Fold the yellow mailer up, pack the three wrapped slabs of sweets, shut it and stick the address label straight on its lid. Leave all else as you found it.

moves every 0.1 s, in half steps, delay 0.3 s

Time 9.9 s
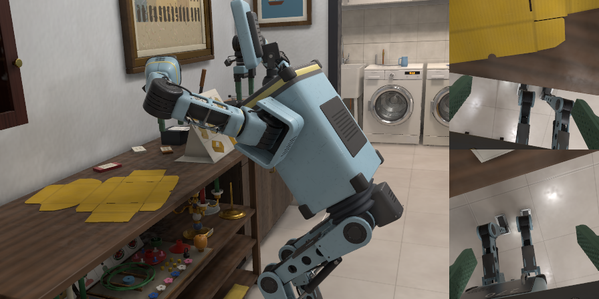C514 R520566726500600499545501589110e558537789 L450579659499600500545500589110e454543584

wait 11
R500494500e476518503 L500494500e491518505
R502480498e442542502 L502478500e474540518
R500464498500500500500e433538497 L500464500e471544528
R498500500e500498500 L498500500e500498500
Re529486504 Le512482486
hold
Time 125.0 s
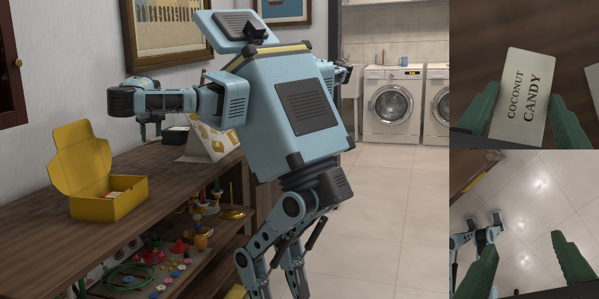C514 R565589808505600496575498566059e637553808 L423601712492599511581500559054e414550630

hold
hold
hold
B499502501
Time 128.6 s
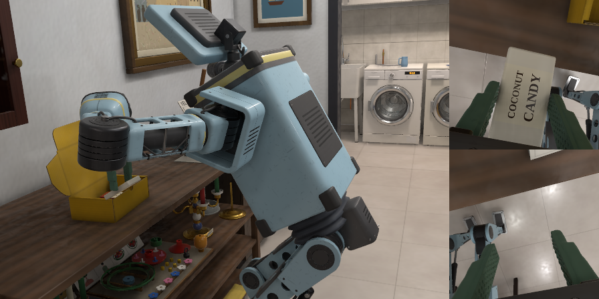C514 R496588702506600499541498591059e561553732 L425597548500600500541500591054e438549473

B488522515
B489520514
B491517512
B493514510
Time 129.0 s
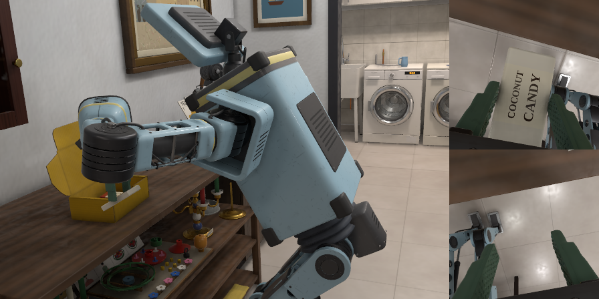C514 R490588686506600499535498594059e554553720 L428597529500600500536500593054e446549454

B494511507
B495508506
B497505504
hold
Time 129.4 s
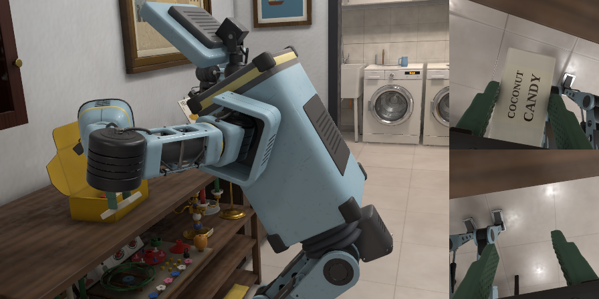C514 R487588675506600500532498595059e550553712 L431597516500600500533500595054e451549442

hold
hold
hold
hold
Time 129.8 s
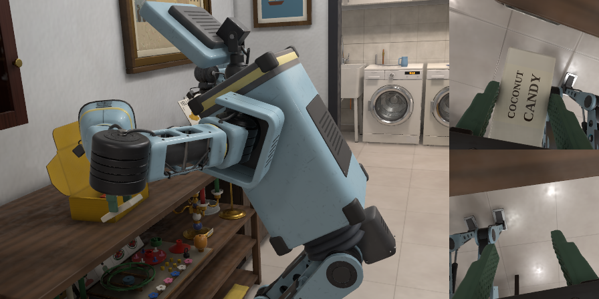C514 R486588672506600500531498595059e548553709 L432597512500600500531500595054e453549439

hold
hold
R446510488501500502500 L478506555504500509500
R394518474 L456512609505500519500
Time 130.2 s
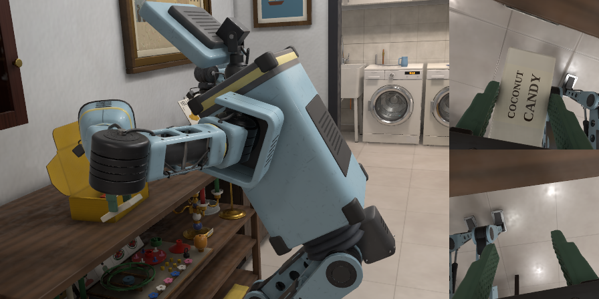C514 R486588672506600500531498595059e548553709 L432597513500600500532500595054e453549439

R367524471501500502500 L442516635506500521500
R367524471500500504500e375502481 L443516637509500522500e412478611
R372524467e382502472 L448514633509500524500e426482616
R375520468501500504500e385504462 L449512631509500524500e440490617
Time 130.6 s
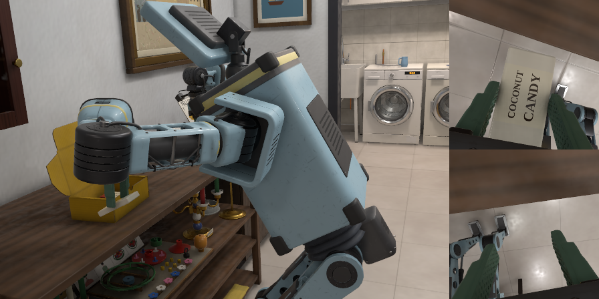C514 R472591669505600500531498595059e537554709 L426598527491600502531501595054e444547447

R371522470502500506500e391506456 L448514633509500522500e448498622
R371524470500500506500e397504449 L446514634509500522500e457500623
R373524469 L446514634509500522500e467504622
R380520471501500504500 L449510635509500524500
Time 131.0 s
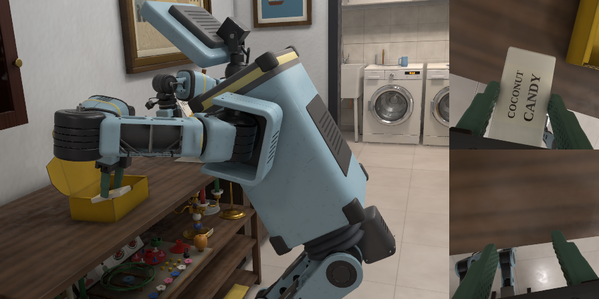C514 R444595662504600500531499595059e510555704 L415601556475597507531501595054e427543472

R425512482501500504500 L448510633509500524500
R472504494 L451512625509500522500
L470504580506500515500
L490500530
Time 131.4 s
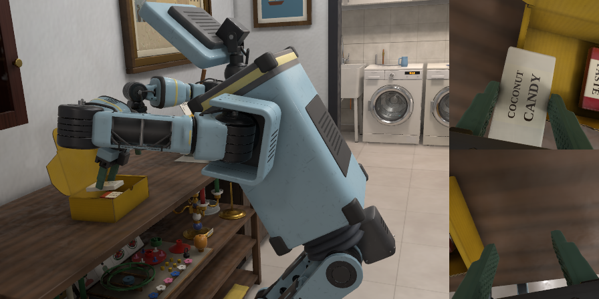C514 R419600656502600500531500595059e489556691 L404604585460591512531500595054e420544498

hold
L499500496
hold
hold
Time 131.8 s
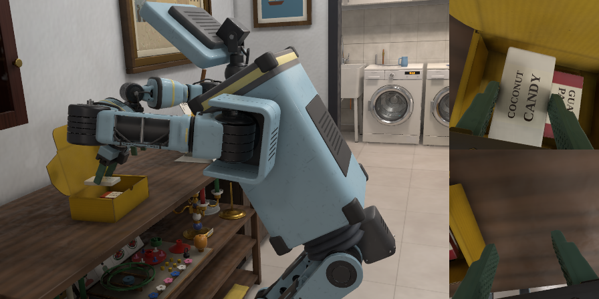C514 R418600656501600500531500595059e486556689 L398606599453587515530500595054e419547514

R501500502 L501498502
hold
hold
hold
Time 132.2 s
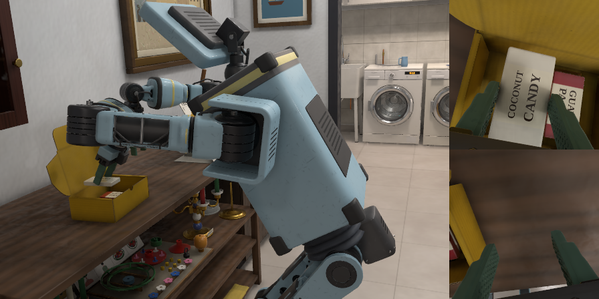C514 R418600656500600500531500595059e486556689 L398606598453587515530500595054e419547514

L500542500
L500584500
L502600499
L503588501
L503566501
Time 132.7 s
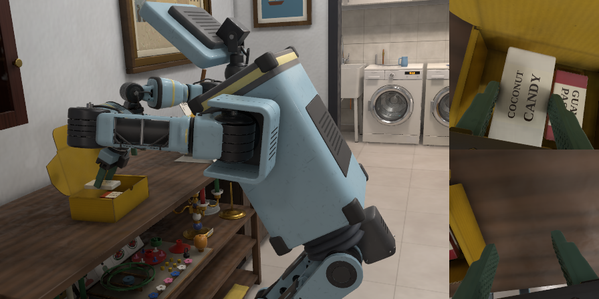C514 R418600656500600500531500595059e487556689 L398612598453587515530500595054e419548514

L500542500501502502510
L500520500500502500508
L502508499500500500500
hold
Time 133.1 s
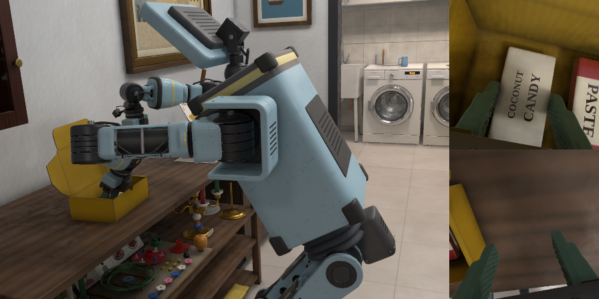C514 R418600656500600500531500595059e487556689 L398628599453587515530500595054e419559516

L500492500
L500450500
L499406496499500498500
L494390483498500494500e500432472
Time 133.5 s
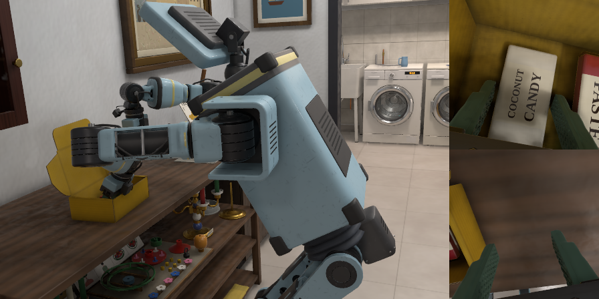C514 R418600656500600500531500595059e487556689 L399630599452587515531500595062e419560516

L488398464496500489497e502434461
R500500500 L478430431493500477500e502460437
L471464402488498464500
L468482388486498458500
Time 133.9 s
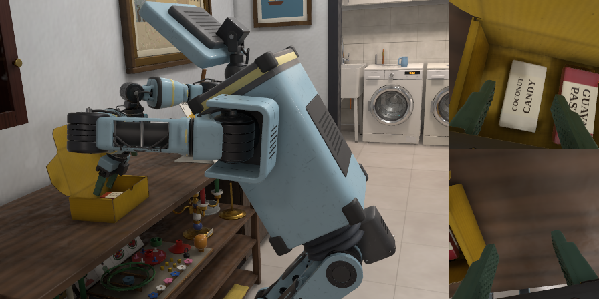C514 R418600656500600500531500595059e487556689 L398611596455588515531500595062e419551513

L469486385486500458500
L470486387487500460500
L470486394488500462500
L481492434491500476500
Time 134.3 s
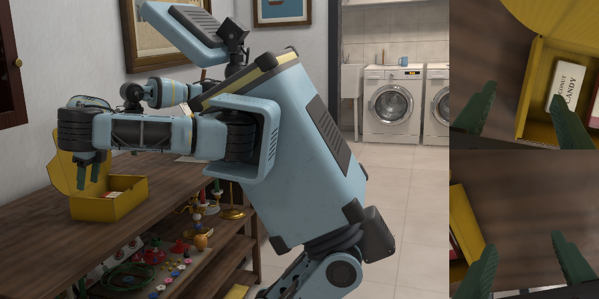C514 R418600656500600500531500595059e487555689 L392603575479597507530500595059e420545498

L493498477
hold
hold
R500496494475520490500 L500494506514474475500
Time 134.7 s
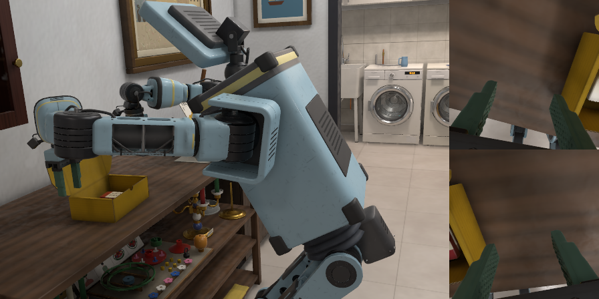C514 R417600656500600500531500595059e487555689 L387600558500600500531500595059e421546488

R498490488451542478500 L502488512526450451500
R493488488443550473500 L499486515533440440500
R491486486443548473500 L498484518533442440500
R491484486441550473500 L498480518533442440500e500534489
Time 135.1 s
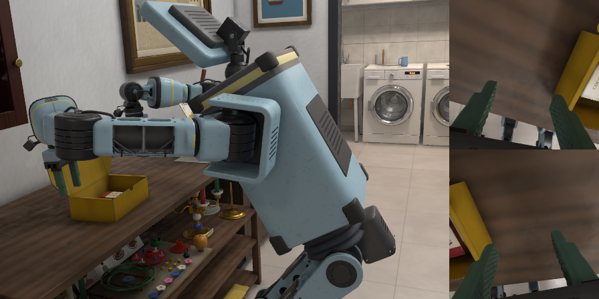C514 R418599655505599487541510591059e487556689 L387599558512599508518490598059e421547488

R491482486441550473500 L496478519533440440500e502536482
R489480489443550474500 L494478517531440441500e506542472
R486478490443550474503 L489476517533442440500e514546463
R485480493441548473500 L487476518533442440500
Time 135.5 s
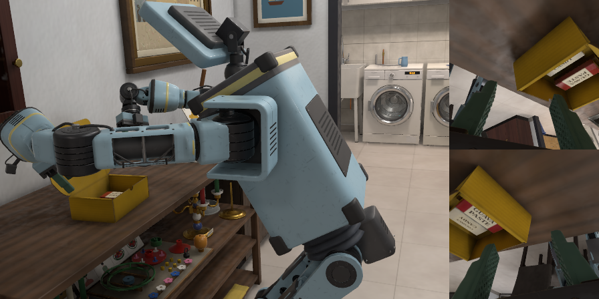C514 R416596652511581443574531560059e486562688 L387596562543580543466470589059e421555487

R483478494441548473500 L484476515533440440503
R481478496443550473500 L483476513533440440500
R480476497443550473500 L481476512533440440500
R480476499441550475500 L478476510533440440500
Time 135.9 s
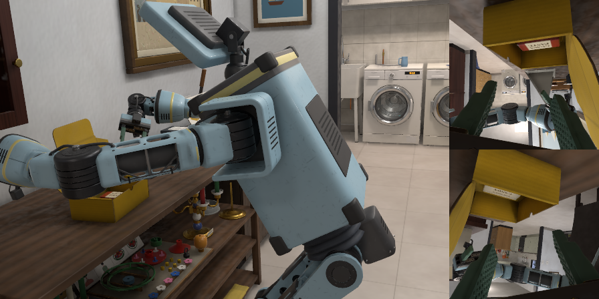C514 R412591651498548412594530514062e490571690 L385590566544545578421479557059e423564480

R479478501441550475500 L478478509534442444500e541536444
R479478506441550473500 L482492505532448466500
R479480508444550476500 L487504501527452492500
R483494506457550495500 L489510500517452504500
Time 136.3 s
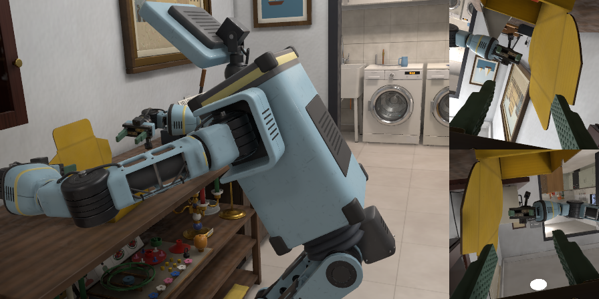C514 R408586651469511405595507470062e500582695 L380585568516509598402511515062e430574467

R487504505473550513500e560558494 L489510500504452505500
R489510506490552512500 L489508498495452504500
R493510509502554506500 L490506495488452502500
R493506509509556501500 L492506497480456499500
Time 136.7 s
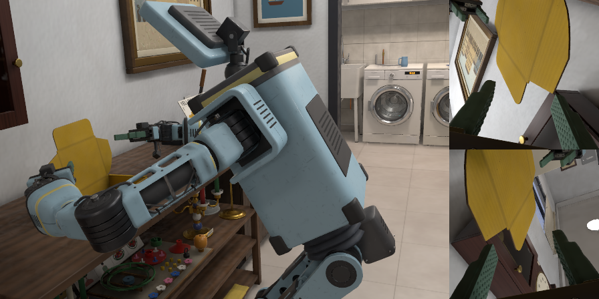C514 R404583653437483424578481440062e514592697 L377586568480492598403518481062e439584458

R492506507513552495500 L494510502476466492500
R491506504515538484500 L496510506472476487500e472430500
R493508498515522473500 L498512507469484482500e469426508
R495508498514514469500e483394545 L501514508469490480500e471432513
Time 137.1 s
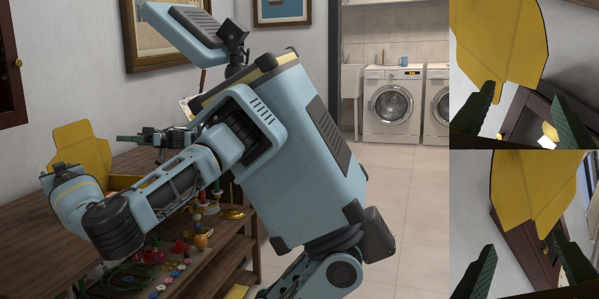C514 R402585655413482454549484414062e525601695 L375587568449502586415514449062e443586454

R497512499511512468500e480402533 L505514507471492479500e474444516
R497512497511508466500e474406523 L505510507473492480500
R497510497512506465500e473418514 L505508507475494484500
R498510494514506463500e468426506 L501504504484496491500
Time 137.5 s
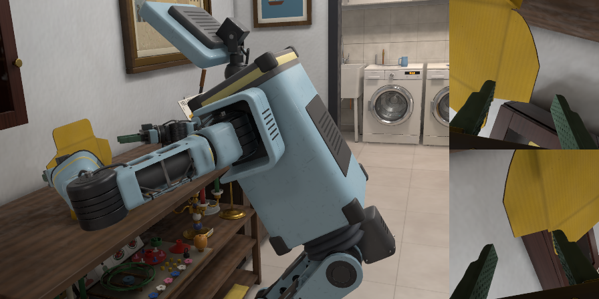C514 R401587654405503468531486406062e525587702 L375589570442526577423512437062e437572456

R498514490514508458500e461430500 L501502502494498496500
R501508491511506466500e466450494
hold
R500502500500500496500
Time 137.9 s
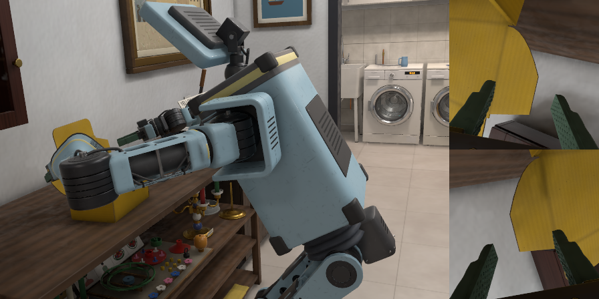C514 R401590653408531475523488403062e519569706 L376591571442543569427510433062e433563460

hold
R499498498500500500497 L500500500500500500497
R489508493500502500500 L489506511
R473524491500504500495 L473518530500500500495
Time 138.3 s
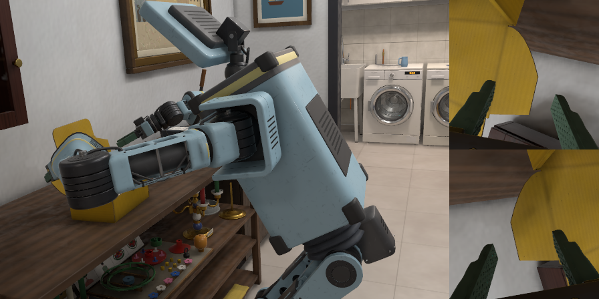C514 R401591652412543478520489403062e515563705 L376591571442543569427510433062e433563460

R460532492 L464526539
R459526492500502500481 L466524539500500500481
R473512491501502497500 L480514525497498499500
R493504494502504495487 L497504508495496498486
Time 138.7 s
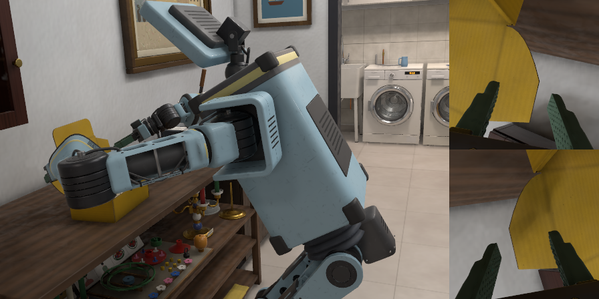C514 R397594651412543479518490402054e512565704 L372593575442543569427510433054e431564463

R506498493503508486500 L511496500488492492500
R515494484505512474491 L524496502480488482491
R518492474507516463500 L531492508473484474500
R520492458506520455490 L539494517466480468491
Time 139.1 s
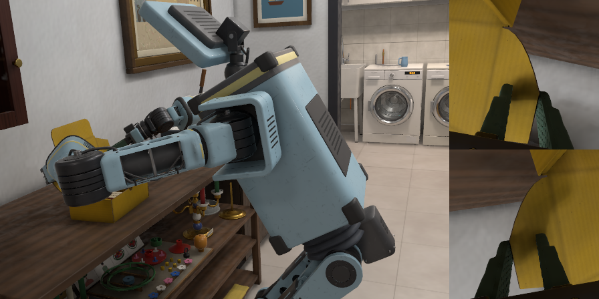C514 R393596650413546482515490402027e506566701 L369596579441546567429510431027e427565470

R515494456505526451500 L537494524465474464490
R510498458504530449491 L533498526466468462495
R504500460501534452500 L528498528469466465492
R499504468501540457500 L519498523473462468500
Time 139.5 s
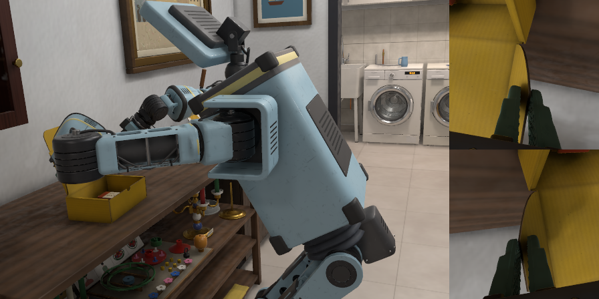C514 R397595645428569497498493400009e498558698 L375594581445569547441507420008e424556477

R499508481502536467500 L513500518478468476500
R502510493502524482500 L509502514487480488500
R504512499502514493500 L507502506492490497500
hold
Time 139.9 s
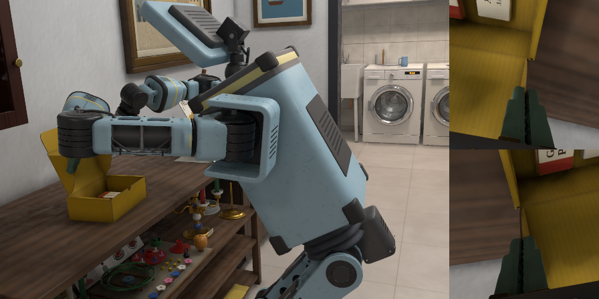C514 R397593636453588512472498404002e481550684 L380593586456588519465502406002e419548498

R507514502500504500500 L506506500501500502500
R513516499501502508500 L512508498504500509500
R519520499505502519500e516506520 L518512495506500521500
R525524497508504527500e519508521 L523514493507502529500e500502472
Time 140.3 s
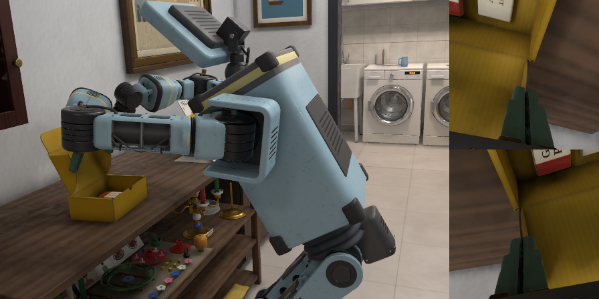C514 R397593635457589517466501406002e477548679 L381593587456589513472500404002e419547505

R528528496513504534500 L525520493509502535500
R528532496514502537500 L525524493510502539500
R528534494513502540500 L526528490512500543500
R526536494513502540500 L524530491512500543500
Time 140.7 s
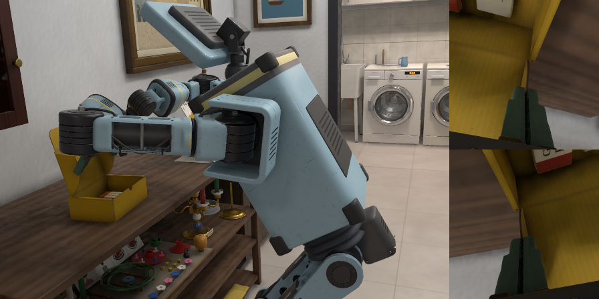C514 R401595634440577522465500406002e480549683 L385595586439577518472500404002e419548500

R521534494514500537500 L521530494512500538500
R519532495514500536500 L518528495512500536500
R516528496511500528500 L514524497510500531500
R511524496509500522500 L511520496509502522500
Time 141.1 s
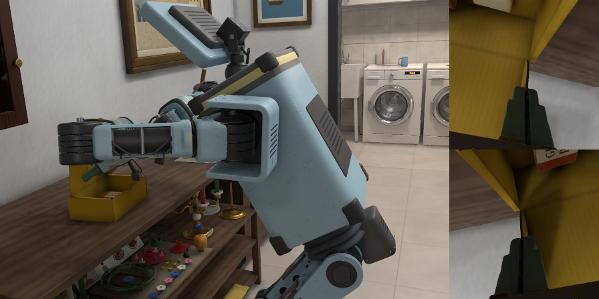C514 R407600632419550530465499406002e482556685 L390600584417550525472501404002e419554497

R508516499509496512500 L507514495503504514500
R505510502511490500500 L502508495495510504514
R503506503508490493500 L500504496493510498500
Re501488502
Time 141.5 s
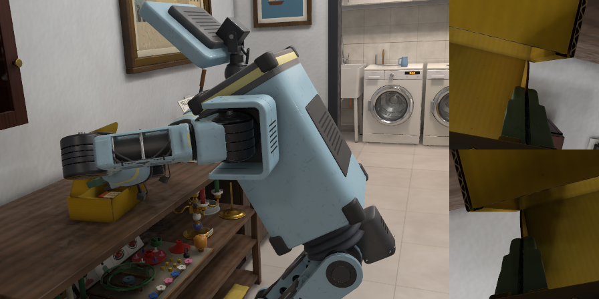C514 R409604631409527533465498406002e481565684 L393604583408527528471501404002e419562500

hold
R502506499503500497500 L500500500500500500503
L518492487500504500500
L549480466500508500509e504484464
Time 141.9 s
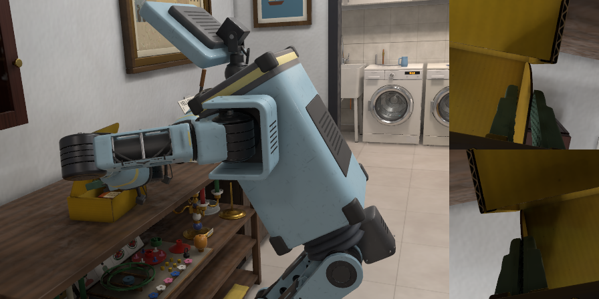C514 R410604632408527529470501405002e483564686 L393605583409528532466498406016e419562497

L551468453507500485500e507476450
R501506497 L528466455517486461509e510474447
L503464458526472443500e512468448
L488460464530464433510e514468448
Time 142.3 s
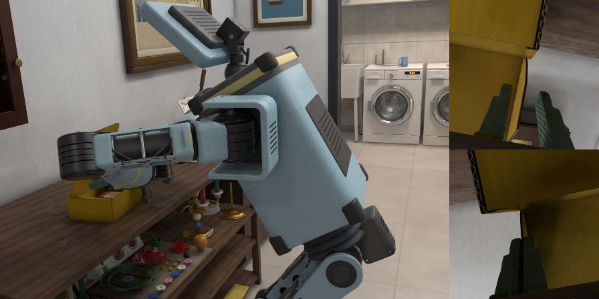C514 R410604632408526529470501404002e483564686 L400602578411529535463498407028e420560494

L484458470531460428500e515474454
L484460474532460428510e515476460
L482460486531458428500e509474484
L478458500524454429509
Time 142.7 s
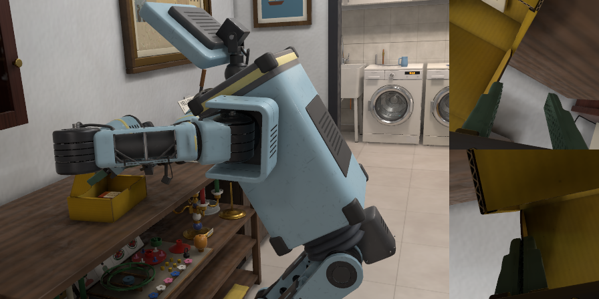C514 R410604632408526529470501405002e483564686 L400593569423559526489528405047e422554482

L479460517521454430500
L475462531519450431509
L474462540514450430500
L474458544514450430510
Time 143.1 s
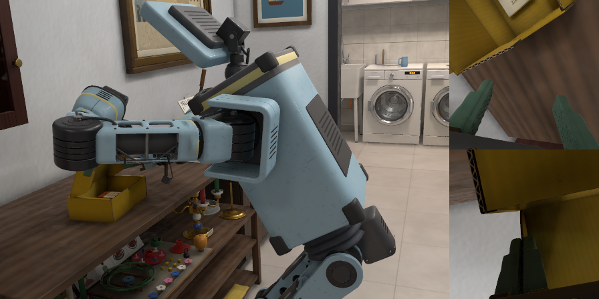C514 R410604632408526529470501405002e483564685 L396584567456587521538540417066e424549478

L472458545515450432500
L471458543514452437500
L477466536511462449500
L487482518505480474500
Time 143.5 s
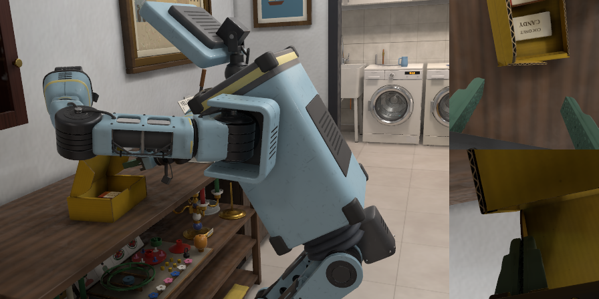C514 R410604632408526529470501405002e483564685 L391575576497597524581516443085e420547493

L495498504502494495500
hold
hold
hold
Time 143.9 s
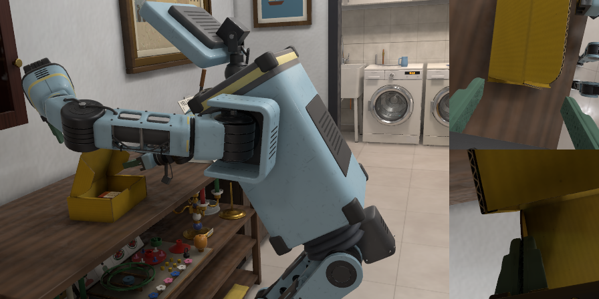C514 R410604632408526529470501405002e483564685 L387569582520593532593493463085e419545506

hold
L497500497
hold
L497502499
hold
